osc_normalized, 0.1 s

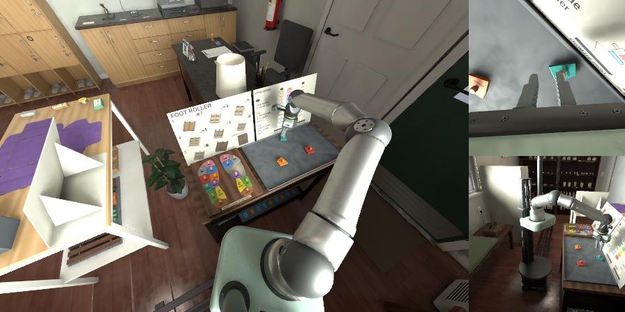R 684 -7 82, 0 3 -100, 99 -15 0, 25. Base. Head 10 54. Camera 5 162 733, 58 10 -81, 17 -99 0

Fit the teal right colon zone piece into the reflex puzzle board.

[0.036, -0.029, -0.043, -0.007, 0.001, -0.016, 0.54, 0.000, 0.000, 0.000, 0.000, 0.000]
